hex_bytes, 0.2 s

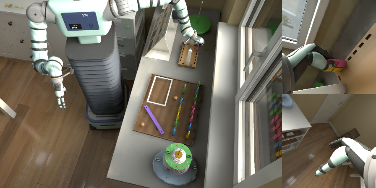R -453 1111 652, 0 100 0, 3 0 -100, 81, tips 13 -10 103, 18 89 104, 3 90 105. L 389 1310 1211, 13 96 26, -96 6 26, 2, tips 14 -31 104, 19 -45 106, 3 -46 105. Base. Camera 1405, -2 85 52, 100 3 0

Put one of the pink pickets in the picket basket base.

8008008008008008000008008008008008008008008008007FE8017F9800800800FFF7ED86E8228087AA81B7FC7CC810800800800
